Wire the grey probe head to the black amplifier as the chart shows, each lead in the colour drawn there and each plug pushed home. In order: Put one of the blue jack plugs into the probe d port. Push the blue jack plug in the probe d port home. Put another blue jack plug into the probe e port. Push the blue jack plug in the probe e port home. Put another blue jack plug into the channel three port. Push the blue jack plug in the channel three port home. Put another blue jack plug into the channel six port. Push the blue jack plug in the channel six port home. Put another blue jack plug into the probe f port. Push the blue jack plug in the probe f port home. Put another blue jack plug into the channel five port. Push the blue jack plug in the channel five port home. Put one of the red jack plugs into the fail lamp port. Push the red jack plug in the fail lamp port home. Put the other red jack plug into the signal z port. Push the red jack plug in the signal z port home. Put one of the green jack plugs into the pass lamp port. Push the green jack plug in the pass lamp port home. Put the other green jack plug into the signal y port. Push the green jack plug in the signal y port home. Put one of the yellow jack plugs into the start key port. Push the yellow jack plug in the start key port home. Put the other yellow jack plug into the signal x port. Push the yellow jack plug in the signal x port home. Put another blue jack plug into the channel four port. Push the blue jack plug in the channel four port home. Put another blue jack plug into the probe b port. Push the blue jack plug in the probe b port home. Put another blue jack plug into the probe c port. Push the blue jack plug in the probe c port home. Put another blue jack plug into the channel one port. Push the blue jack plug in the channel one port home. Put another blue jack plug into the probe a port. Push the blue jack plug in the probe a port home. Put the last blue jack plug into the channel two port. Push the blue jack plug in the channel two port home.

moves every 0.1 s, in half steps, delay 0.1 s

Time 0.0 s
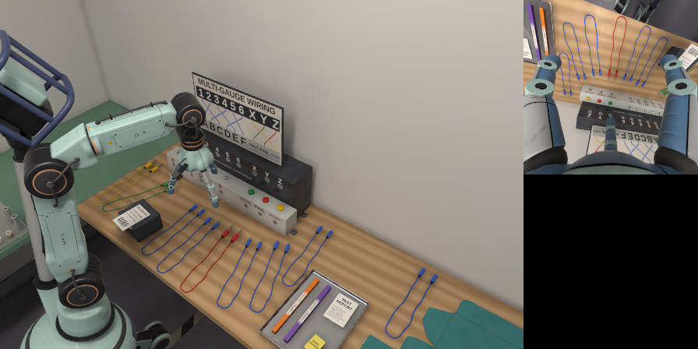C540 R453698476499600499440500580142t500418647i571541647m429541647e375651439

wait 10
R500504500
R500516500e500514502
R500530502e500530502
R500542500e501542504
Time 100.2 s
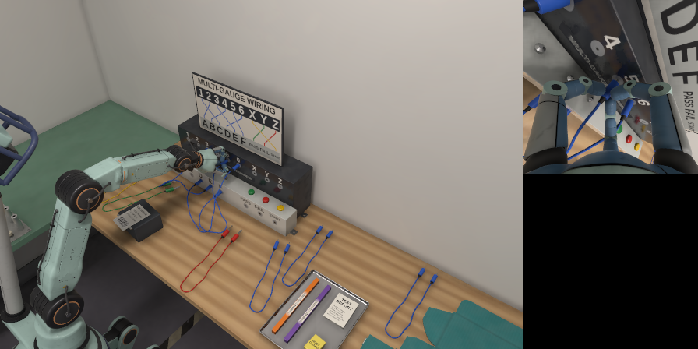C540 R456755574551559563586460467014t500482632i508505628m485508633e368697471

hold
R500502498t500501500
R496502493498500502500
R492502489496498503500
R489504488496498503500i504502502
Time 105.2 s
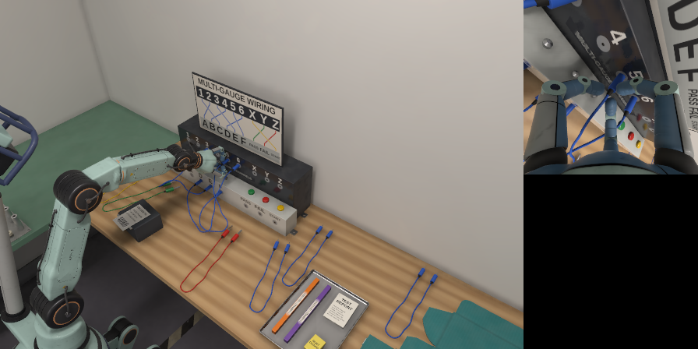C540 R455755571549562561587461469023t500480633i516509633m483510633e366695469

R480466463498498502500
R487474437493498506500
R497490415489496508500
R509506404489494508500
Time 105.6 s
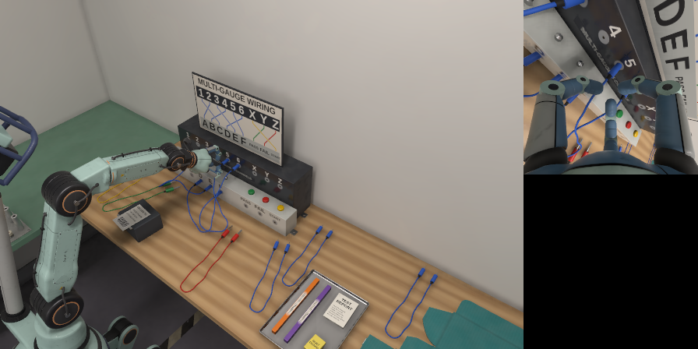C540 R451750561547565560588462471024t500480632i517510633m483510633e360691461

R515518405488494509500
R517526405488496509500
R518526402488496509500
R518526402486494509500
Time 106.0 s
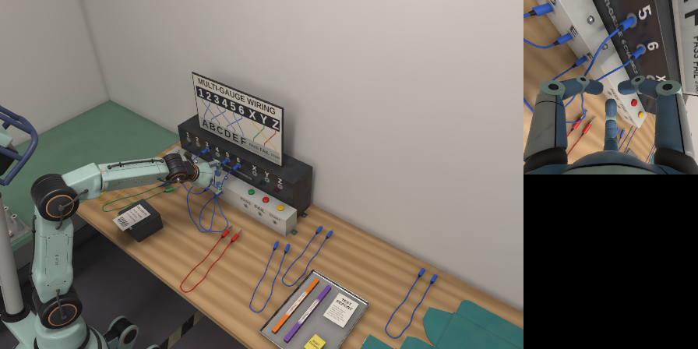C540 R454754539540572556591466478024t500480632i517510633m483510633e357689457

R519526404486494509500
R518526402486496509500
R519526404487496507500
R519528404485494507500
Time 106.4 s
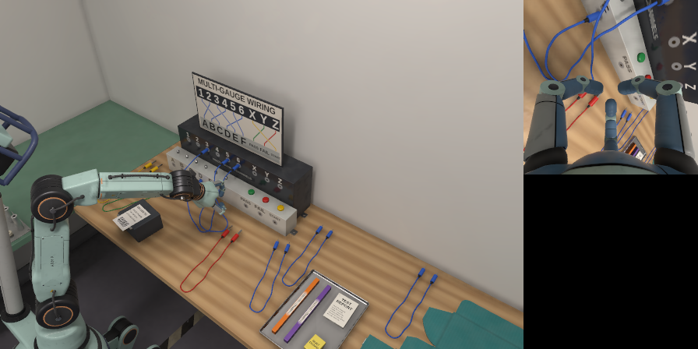C540 R458759518533579551594470485024t500480632i517510633m483510633e358688455

R520534410486496509500
R521554436487496507500
R522574467489496506500
R517570494493498504500
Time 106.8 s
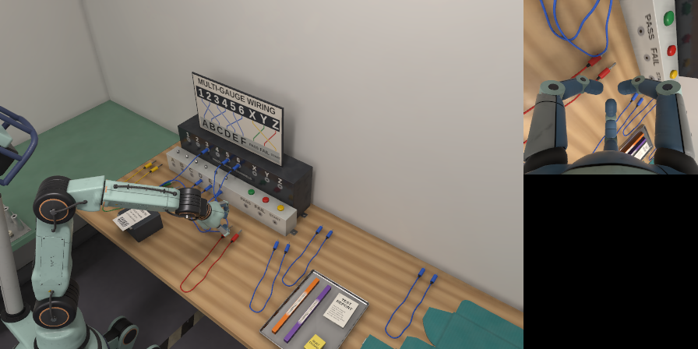C540 R462769502527585545596474491024t500480632i517510633m483510633e364690456

R510552508496500501500
R504530507498500500500
hold
hold
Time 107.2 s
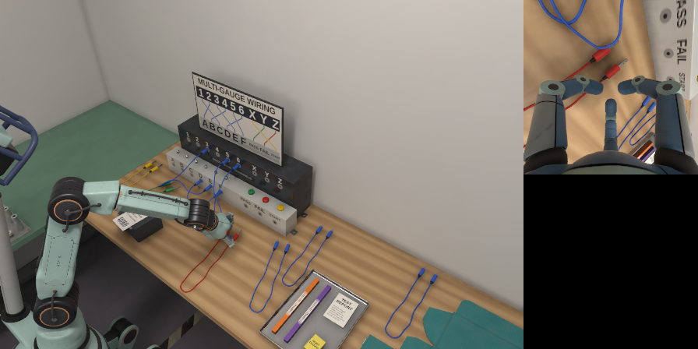C540 R464779502525586543597475493024t500480632i517510633m483510633e368692457

hold
R509514512500490500500
R516530525500480500500
R521540530500476500500
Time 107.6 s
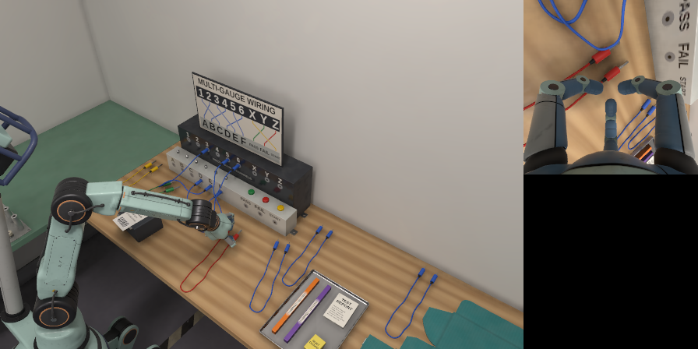C540 R465782505522587545597475500024t500480632i517510633m483510633e372694458

R518542529500476500500
R512540520500482500500
R506538511500490500500
R501530504
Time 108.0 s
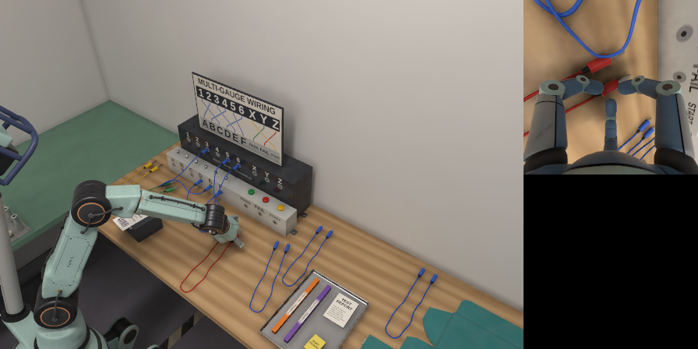C540 R468790510516587547596476513024t500480632i517510633m483510633e381699461

R500522502t500505500i495497500m505497500
R500510500
R500508500t500505500i500500501
R500510500t500499500i499499500m501499499
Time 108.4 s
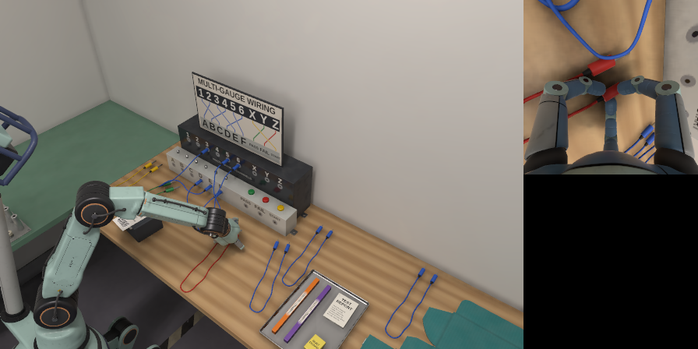C540 R468792510516586548596475513019t500484633i517510633m485509634e382699461

R500512500t500502498i494497497m505496496
R500512500
Ri494497498m505497497
hold
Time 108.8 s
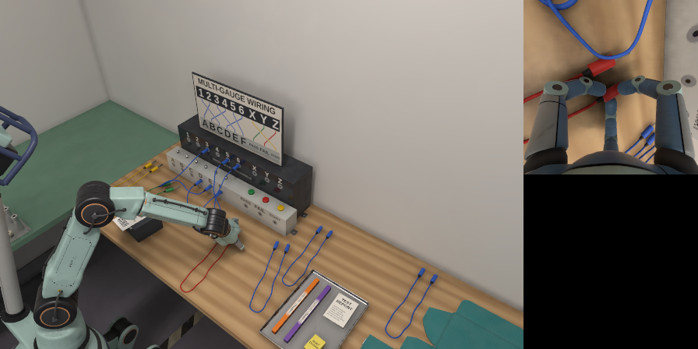C540 R468793510516586548596475513019t500484632i517510631m486509632e382699461

hold
R498498498
R500484498
R502470500500502500500
R504464497502504500500t500503498i498499500m505495496
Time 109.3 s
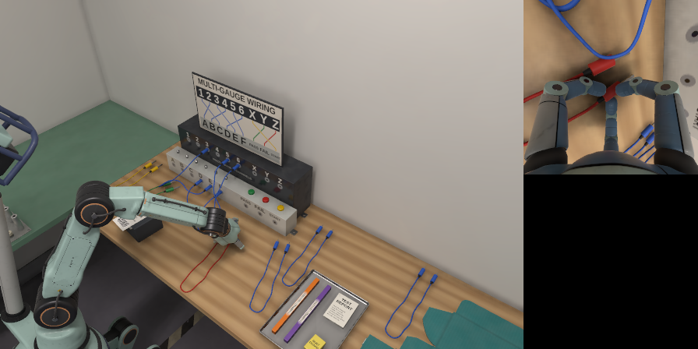C540 R468791510516587547596475513015t500484632i513507630m487509632e381698461

R511460492506510499500t500504498
R519452484509516496500i496498498m505494496
R530436477513526493500t500505498m506494496
R537424472516532490500t500506497i496498497m507493495
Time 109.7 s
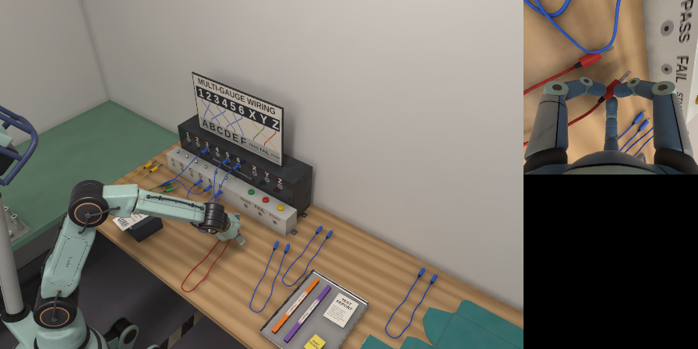C540 R471781507522584550596473502013t500484632i511506630m488509632e377696459

R541416471520534488500
R539428480518532488500i498499499m507492493
R522478518509522494500
R504532560500508500500t500506496i499499501m507491493
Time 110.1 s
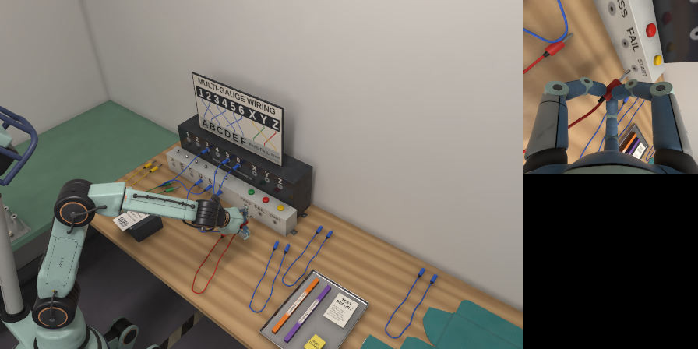C540 R480765503541575552591467476011t500484632i509505628m488509633e372693457

R501564573496500503500
R503570563496500501500t500507496
R505564544498500500500t500508495i498499499m509490491
R507550525t500509494i497498498m510489490
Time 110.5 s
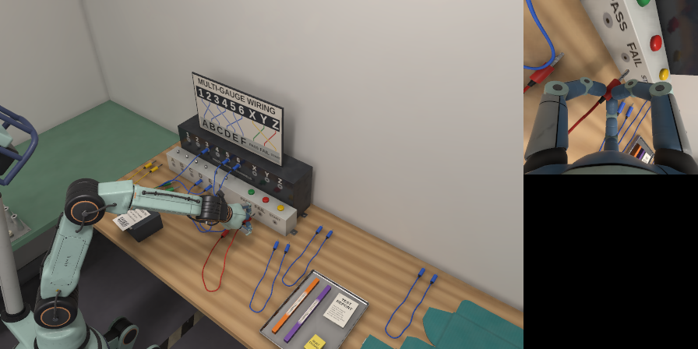C540 R480778517541577550591468475011t500484632i509505629m488509633e378698462

R506528509t500508494i498499499m508489491
Rt500506496i500500501m506490493
hold
Ri501500502
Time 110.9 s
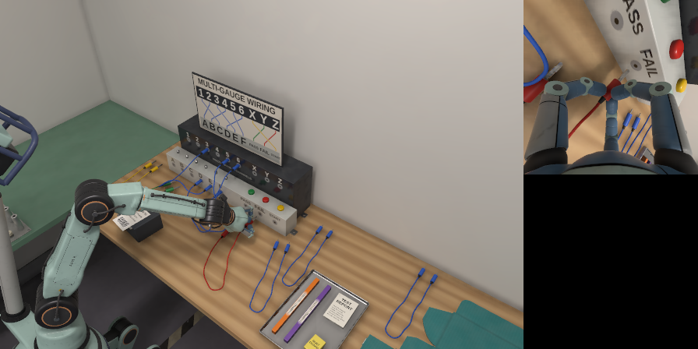C540 R481783519540577550591468475011t500484632i508505628m488509633e380699463

hold
Rt500507495m507489492
R508498507
R517496511
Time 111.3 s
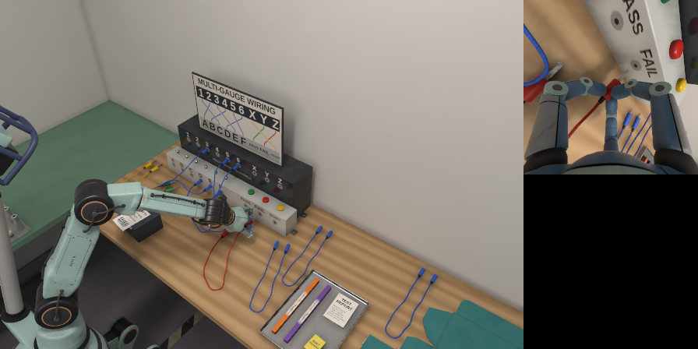C540 R482783519540576550591468475011t500484632i509505629m488508633e381699463

R515498511
R510498510
R506500507
R506500507
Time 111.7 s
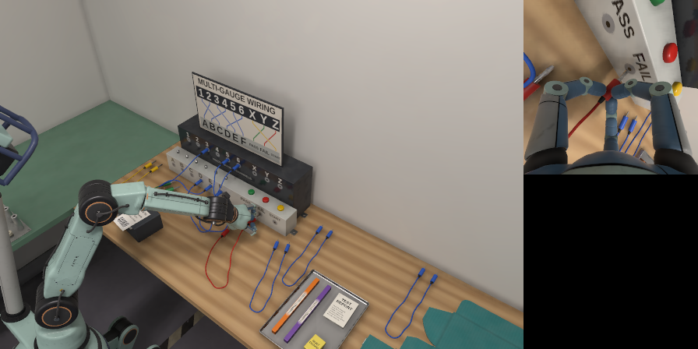C540 R484783521540577550592468475011t500484632i509505629m488508633e383701464

R506500507
R505500505502500500500
R501500504507502494500
R498500502514504489500
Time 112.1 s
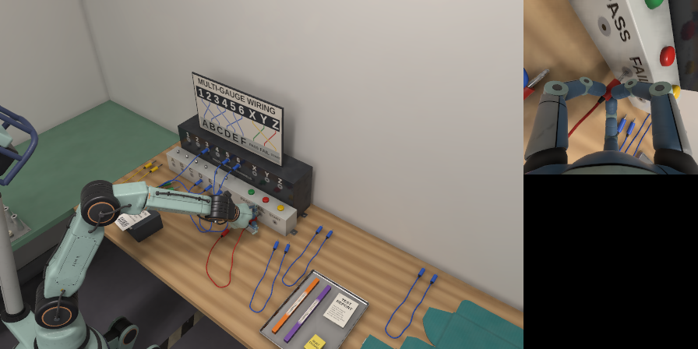C540 R485783523541576551591468475011t500484632i509505629m488508633e383701464

R500500500511504492500
R502500502505502495500
R503502505505502495500
R506500507507502494500
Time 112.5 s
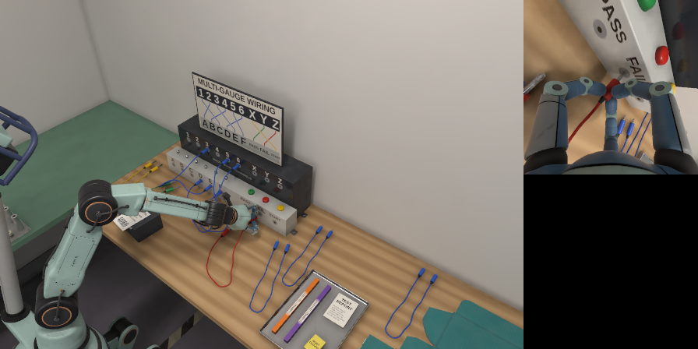C540 R486783524546570555589464471012t500484632i509505630m488508633e382700464

R506500509509502494500t500508495i498500498
R506500511509502494500t500509495i496498497m508490492
Rt500510494i495498496m510489491
Rt500510493m511488489
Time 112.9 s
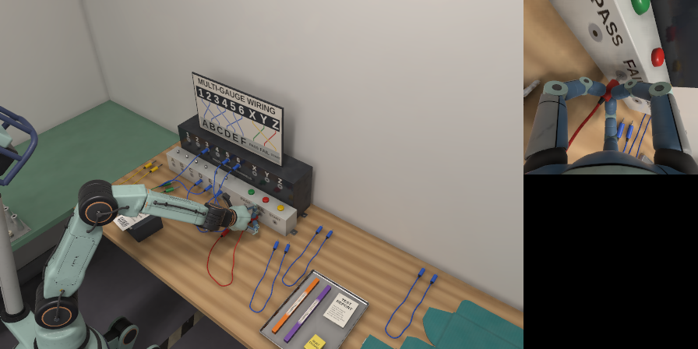C540 R487783525550565558587463467011t500484632i507504628m487507633e382701464

Rt500511493
hold
Rt500510493
R500500500
R498500498t500508495i499499499m509492492
Rt500503499i499500500m503497498
Rt500499500i501501500m499500500
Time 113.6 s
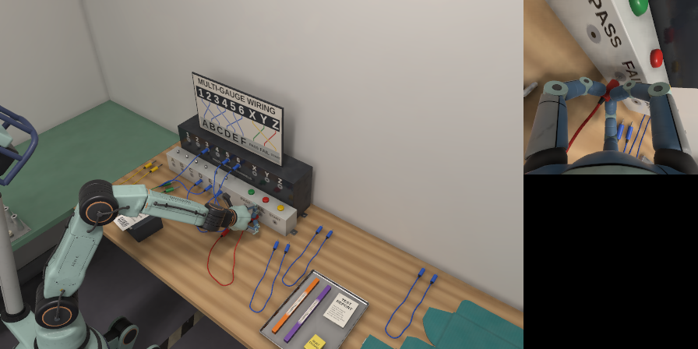C540 R487783525550564558587463467010t500484632i507504627m487508633e382700464

Rt500496500i503502500m497501500
Rm497501500
R500502500
hold
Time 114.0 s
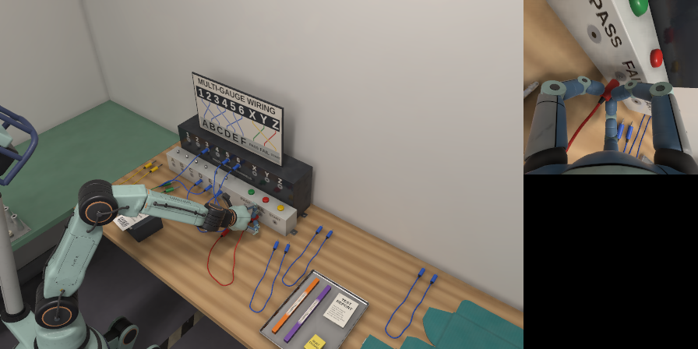C540 R486783525550564558587463467016t500480632i509506627m485509633e382700464

hold
hold
R495500495500498500500
R491502488500496500500t500501500i504502503m499500500
R488506484500496498500
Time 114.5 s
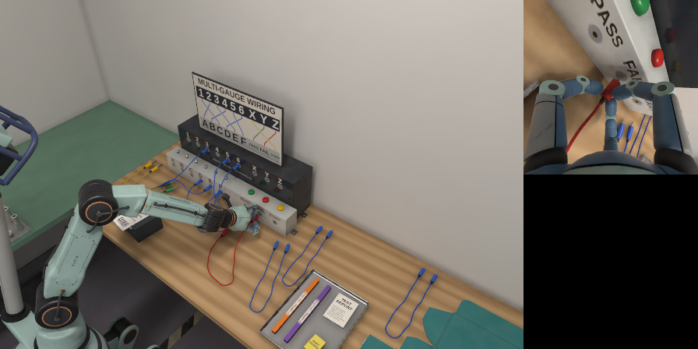C540 R486783524549564559587463468017t500480632i509506627m484510633e382700463

R491508488498496498500i504502503
R494506493i504502503
hold
Ri503501502
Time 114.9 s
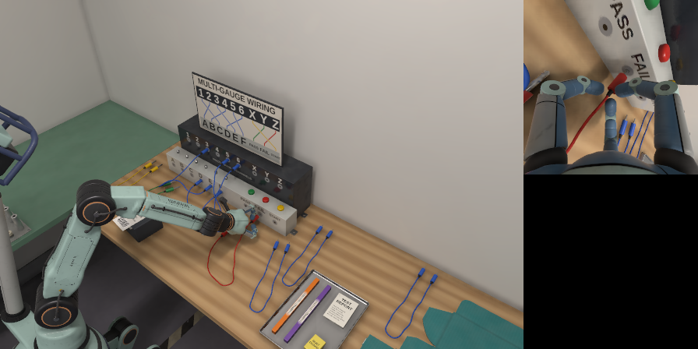C540 R484784522548564559587462470021t500481632i514509631m483510633e381699463

Rt500505501i502501502m505497500
hold
Rt500505500m505497499
Rt500505500m505497500
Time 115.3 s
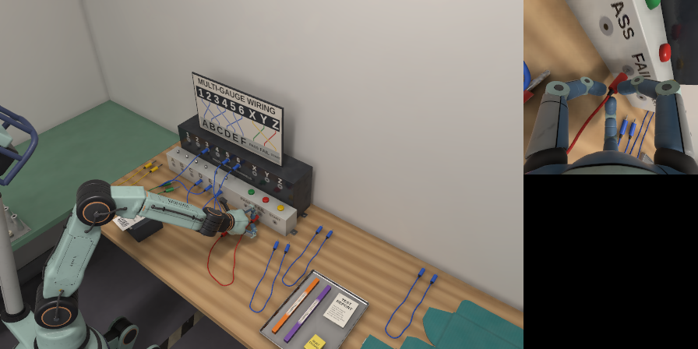C540 R484784522548565559587462470016t500486633i517510633m488507633e381699463

Rt500504500m505497500
Rt500504500m505497500
Rt500500499i499500499m501499499
Rt500504498i494497497m505497496
R500500500t500507495i490494494m510494492
Rt500508494i489493493m511494491
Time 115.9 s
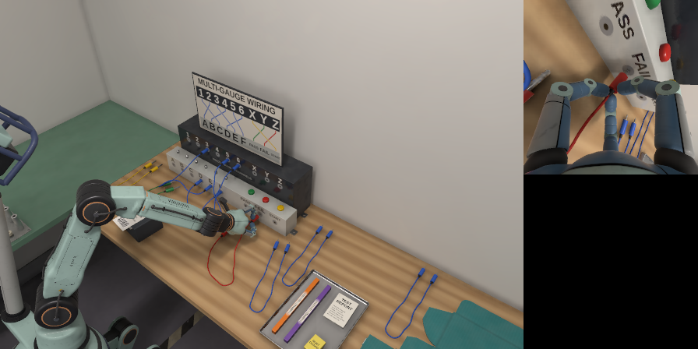C540 R484784522548564559587462470009t500490633i515509632m492505633e381699463

Rt500507495i490494494m510494492
Ri490494494m510494492
Rt500508494i489494493m512493490
R500500500t500509493i488493493m513493489
R500498502t500510493i488493493m514492489
R503498505
R506500509t500509494i490494495m512493490
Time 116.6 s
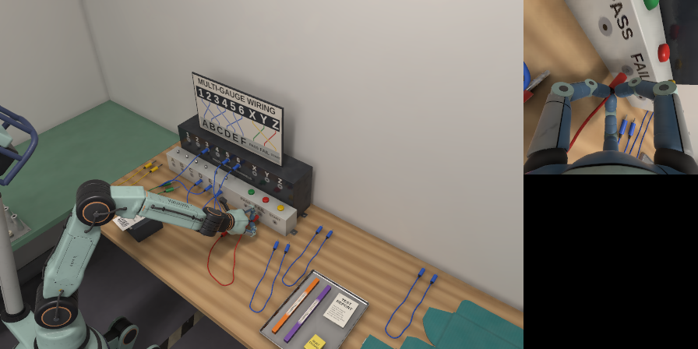C540 R484784522549564559587462470006t500490632i512507630m492504633e381699463

R508502511t500510493i490494495m514492489
R508500511
R509500512
R512502516
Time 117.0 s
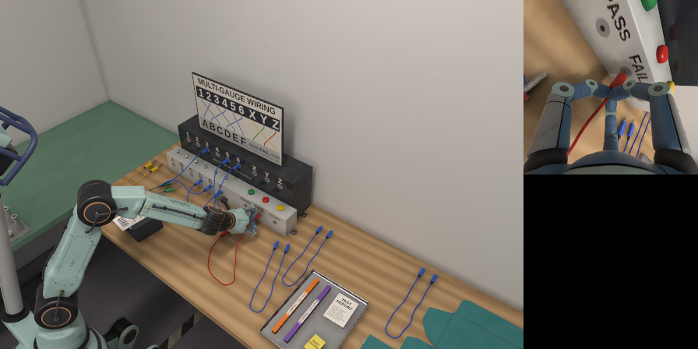C540 R485784523548565559587462470001t500491632i507504627m492505632e382700463

R512502518
R514502519
R512502516
R509502514
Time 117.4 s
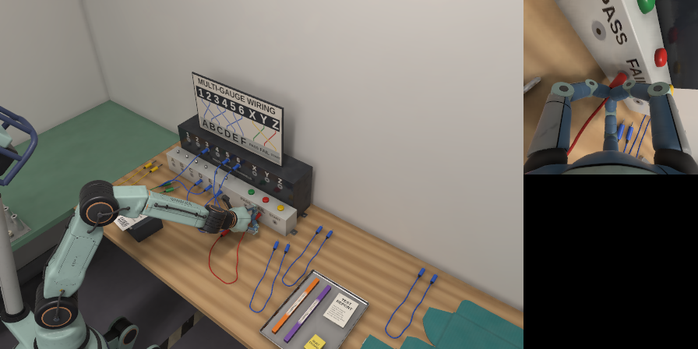C540 R487784525548565559587462470001t500491632i507503627m492504632e384701464

R509500514
hold
hold
R503500505
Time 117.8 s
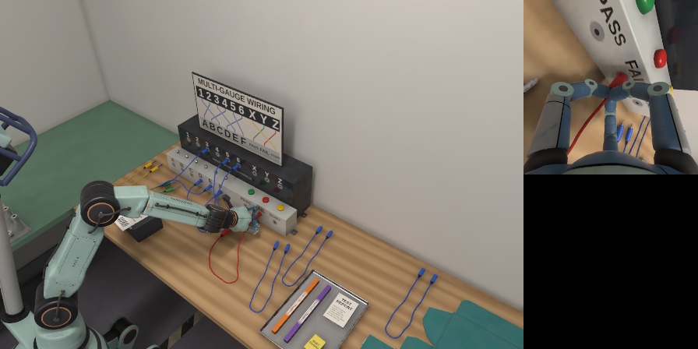C540 R487784525549565559587462470001t500490632i507503626m492504632e384701464

R498500500i495498498
R498502498t500507496i498499500m510495493
Rt500499499i503502503m501499497
Rt500494500i507504505m495502499
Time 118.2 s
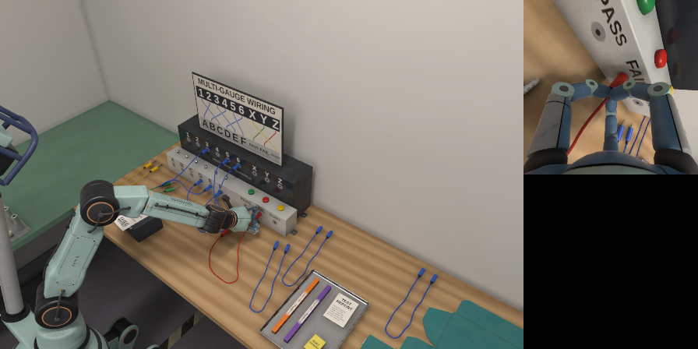C540 R486784525548564559587462470002t500490632i507504627m492505633e383701464

Rt500493500i507504506m494503500
Ri508505506m494503501
Ri508504506m497502501
Rt500500501i507504505m499500500
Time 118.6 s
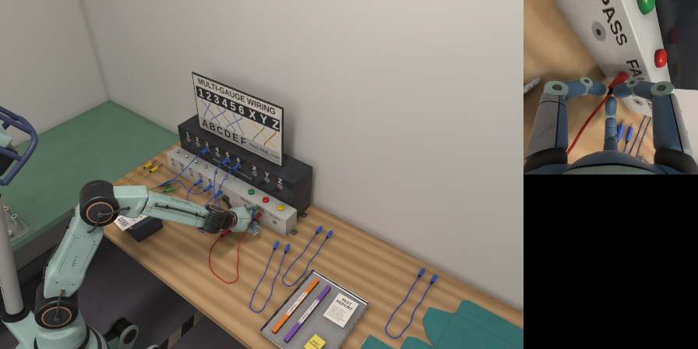C540 R486784524548564559587462470015t500484632i511506630m486508633e383701464

R502500502t500496500i511506505m497502500
R497496496i512507505
R492490489i512507505
R481476479498500502500i501501500
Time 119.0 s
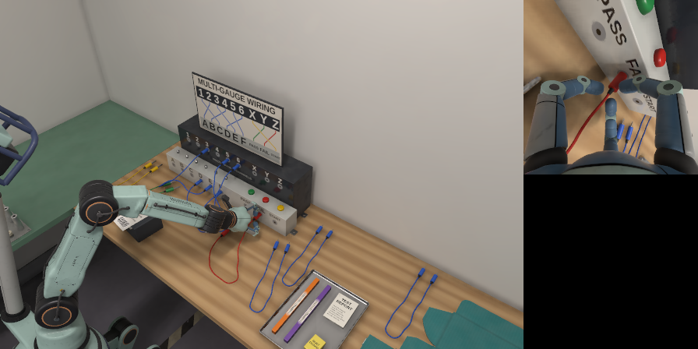C540 R485783523548564559587462470027t500480632i522513635m483510633e382700463

R472464471496500503500i496498498m499500500
R455462460493498506500
R437472452489496508500
R424484450486494511500i498499499
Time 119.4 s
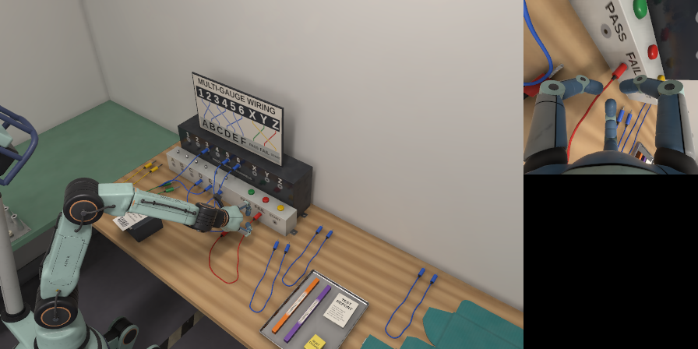C540 R476776515545569557589464473025t500479632i519511633m483510633e371694459

R418494452482494514500
R418500452482494514500
R418500452482494514500
R418502452482494514500
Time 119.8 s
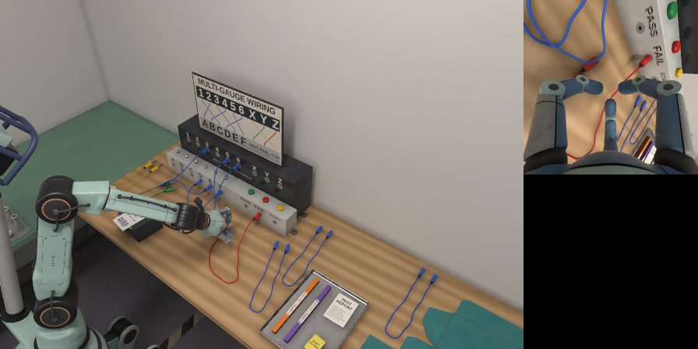C540 R458775504536579550593469481025t500479632i518510633m482510633e358688455

R423504455482496514500
R444514469486496511500
R466522485489496508500
R485518495493498506500
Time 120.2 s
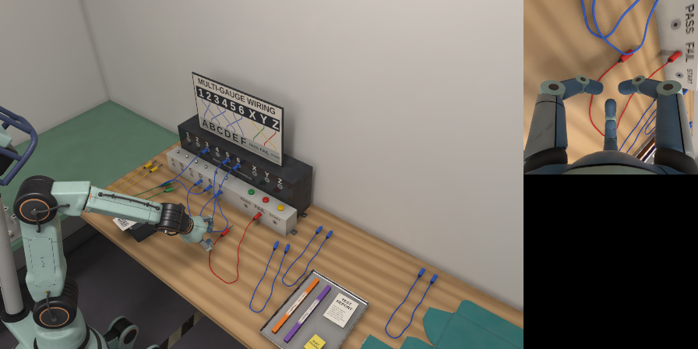C540 R445778497529586543596474487025t500479632i518510633m482510633e350687453

hold
hold
hold
R513518514t500501500i498499499m502499499
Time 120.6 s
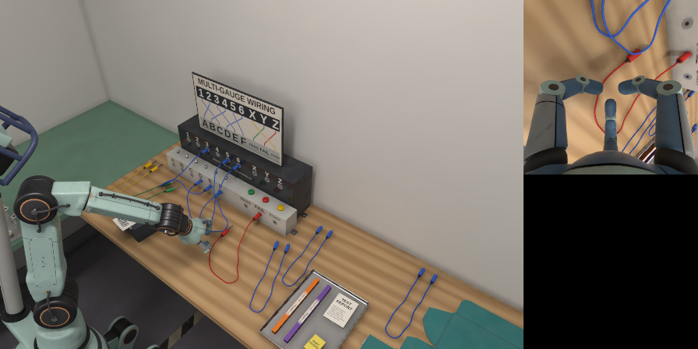C540 R445778497528587541596475487025t500479632i518510633m482510633e350687453

R524536526t500504498i494496496m506497496
R527544529t500501500i498499499m503499499
R523540524t500504498i494497497m506497497
R513538514t500501500i500500501m500500501
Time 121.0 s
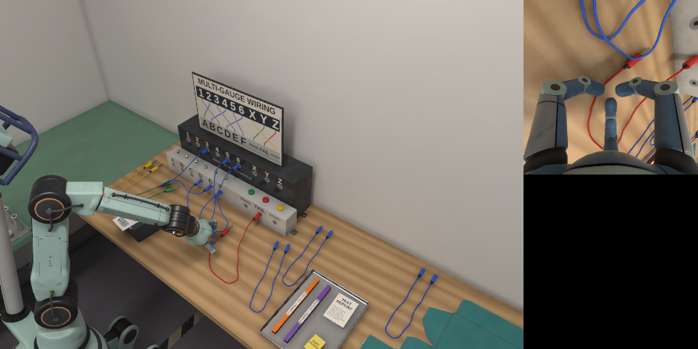C540 R450787502528587541596475487017t500482632i514508630m487508631e359689456

R505534505t500504498i496497498m504497498
R500526502t500499502i503501503m497502503
R500518500t500503502i498499502m502499502
R500510500t500503502m502499502
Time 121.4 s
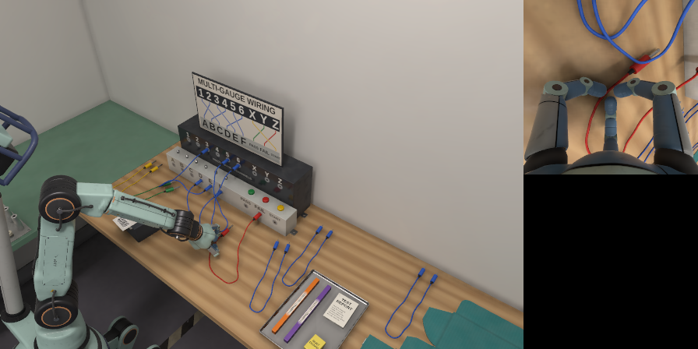C540 R450793503528587541596475487014t500484632i513507632m487508632e363690457

R500504500t500505501i496498501
R500504500t500505500i496498500m504497500
Rt500505500i496498500m504497500
R500506500t500505500i496497500m504497500
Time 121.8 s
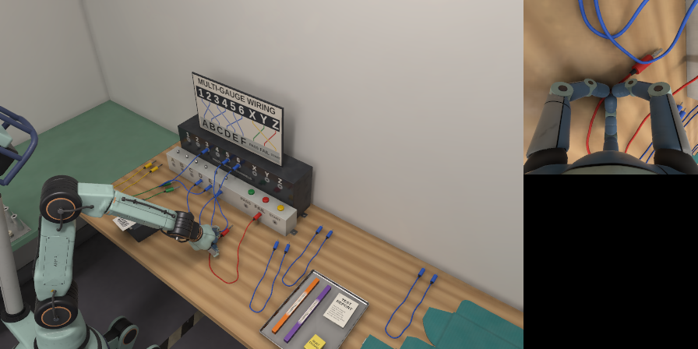C540 R450793503528587541596475487003t500491632i508505633m492505633e363690457

Rt500505500i496497500m504497500
Rt500505500i495497500m504497500
Rt500501499i495497499m500499499
Rt500500499i494496499
